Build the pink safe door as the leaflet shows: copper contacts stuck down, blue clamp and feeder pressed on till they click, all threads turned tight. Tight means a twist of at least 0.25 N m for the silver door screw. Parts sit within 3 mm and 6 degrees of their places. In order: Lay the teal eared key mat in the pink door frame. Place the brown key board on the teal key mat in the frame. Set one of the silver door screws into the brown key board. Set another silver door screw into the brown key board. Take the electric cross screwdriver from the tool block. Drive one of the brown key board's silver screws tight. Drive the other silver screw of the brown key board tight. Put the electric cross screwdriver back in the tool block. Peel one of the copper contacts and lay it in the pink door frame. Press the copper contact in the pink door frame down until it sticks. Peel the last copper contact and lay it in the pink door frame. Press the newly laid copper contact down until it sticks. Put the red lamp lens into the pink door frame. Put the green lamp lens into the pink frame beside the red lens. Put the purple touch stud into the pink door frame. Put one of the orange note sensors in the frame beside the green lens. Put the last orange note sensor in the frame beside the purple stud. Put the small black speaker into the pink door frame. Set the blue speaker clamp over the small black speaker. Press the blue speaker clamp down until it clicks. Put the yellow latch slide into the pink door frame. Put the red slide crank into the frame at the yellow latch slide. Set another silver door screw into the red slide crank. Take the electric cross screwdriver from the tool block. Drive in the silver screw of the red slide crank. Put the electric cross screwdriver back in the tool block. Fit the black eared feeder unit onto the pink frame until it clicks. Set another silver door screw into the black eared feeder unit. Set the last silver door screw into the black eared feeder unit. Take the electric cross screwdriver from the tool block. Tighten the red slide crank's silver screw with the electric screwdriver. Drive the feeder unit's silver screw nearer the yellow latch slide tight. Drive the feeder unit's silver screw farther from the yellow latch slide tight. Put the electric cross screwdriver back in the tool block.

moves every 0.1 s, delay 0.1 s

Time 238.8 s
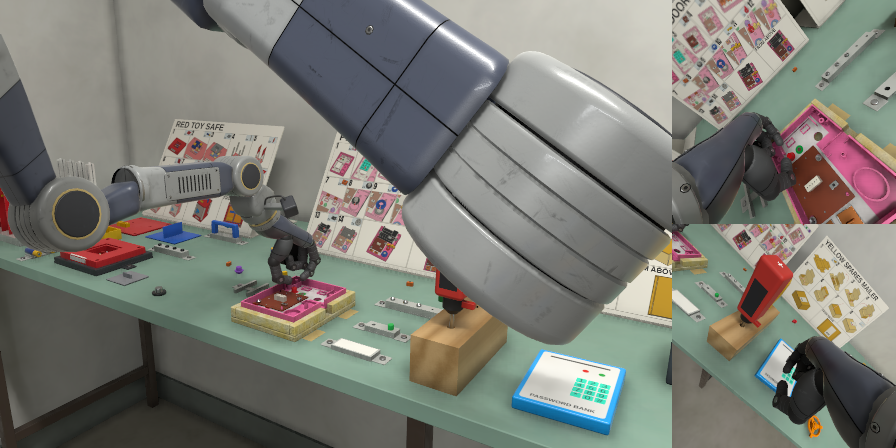C516 R556580403500600500542500591004t518533606i518561608m506544574r490540566l479539559e522519305 L481601499496600496429495430010t518469607i517430609m507456573r490459563l478460557e415550424

L514471488500504500500i501507499r500500502
L527481480500506499500i501506499m500500501l501500501
L536491474501507499500r500501501
L539497472501507499500r500501501
L538499472501507498500l500501501
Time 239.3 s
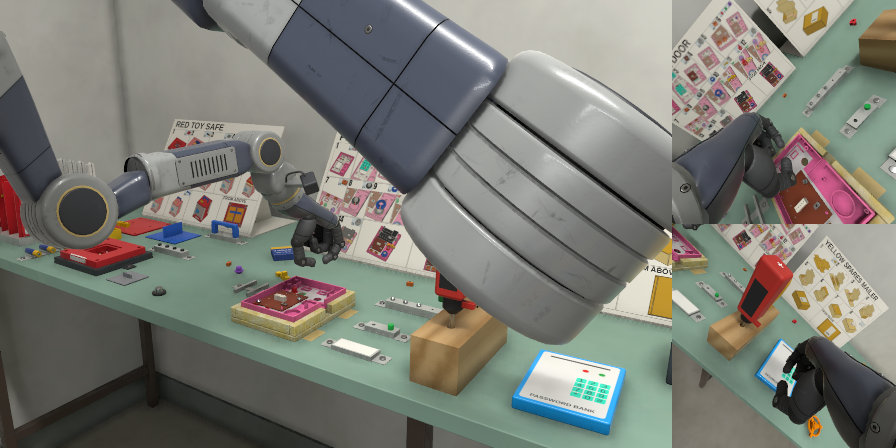C516 R556580403500600500542500591004t518533606i518561608m506544574r490540566l479539559e521519305 L499592487497600498421497439007t518469607i518437608m507456574r490460565l479460559e419549423

L538499472501507498500r500500501
L538501472501507498500
L537503473501508498500
L529506478501507498500l501500500
L517508487
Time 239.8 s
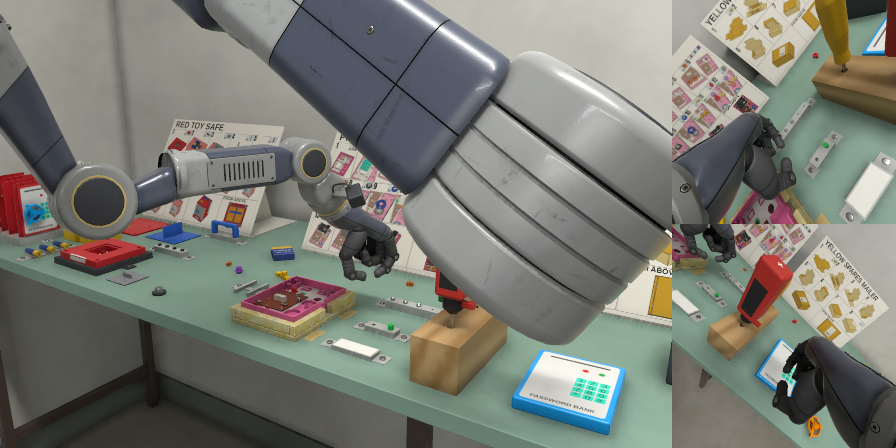C516 R556580403500600500542500591004t518533606i518561608m506544574r490540566l479539559e521519305 L517594474500600500414500449007t518469607i518437608m507456574r490460566l478461559e427545423

L507508494500502499500
hold
L498500500
hold
hold
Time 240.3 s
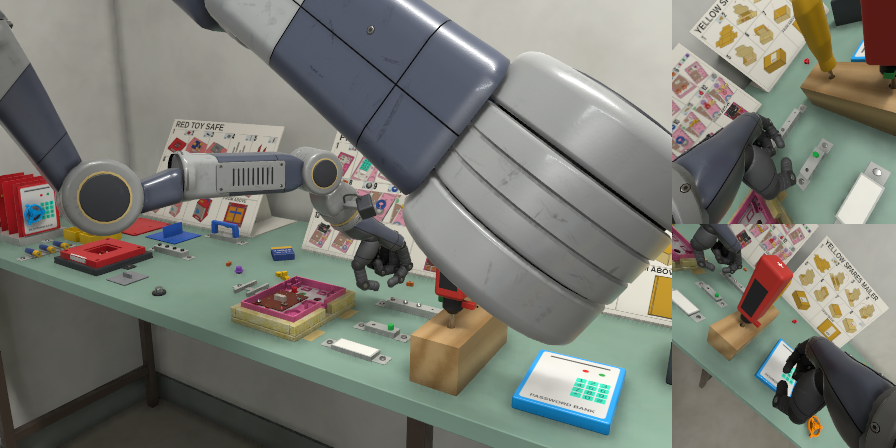C516 R555580403500600500542500591004t518533606i518561608m506544574r490540566l479539559e521519305 L519596473500600500413500450007t518469607i518437608m507456574r490459566l479461559e428544423

hold
L502507492
L506515485
L507520483
L506521485500499500500
L503518491
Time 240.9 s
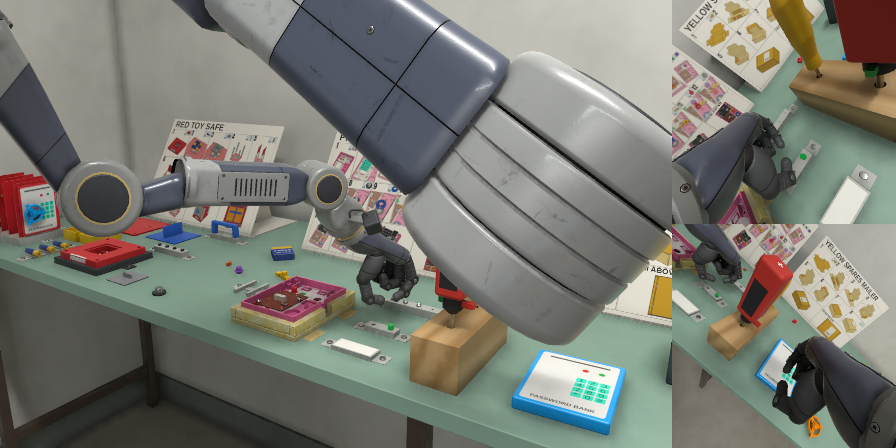C516 R556580403500600500542500591004t518533606i518561608m506544574r490540566l479539559e521519305 L522604466500600499413500450007t518469607i518437608m507456574r490459566l479461559e429544421

L500513497
L499507500
L498504500
hold
hold
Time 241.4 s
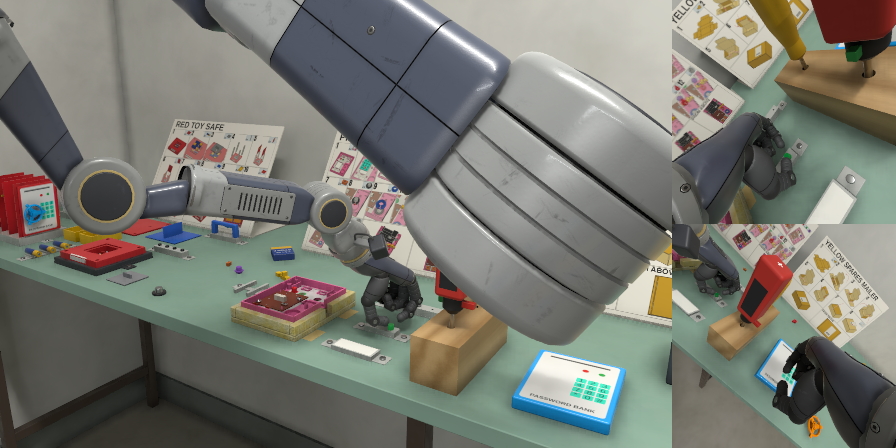C516 R556580403500600500542500591004t518533606i518561608m506544574r490540566l479539559e521519305 L522609466500600500414500450007t518469607i518437608m507456574r490459566l479461559e429544421

hold
L499500500
L499501500501501500500
L499501500
L499502500
hold
